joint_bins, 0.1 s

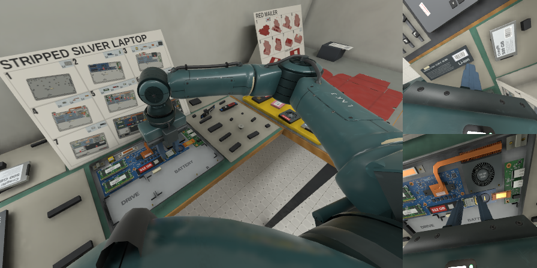R joints 87 23 -88 103 88 -91 62, 413 -38 28, -1 0 -100, 30 -95 0, 33. L joints 112 80 -100 116 -81 99 -76, 368 369 110, -1 0 -100, 92 -38 -1, 0. Torso joints 254. Base. Head -20 46. Camera 105 -27 401, 66 -24 -72, -34 -94 0

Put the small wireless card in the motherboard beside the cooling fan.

129 128 129 128 129 127 128 101 128 128 128 128 128 128 128 1 128 128 128 128 128 128
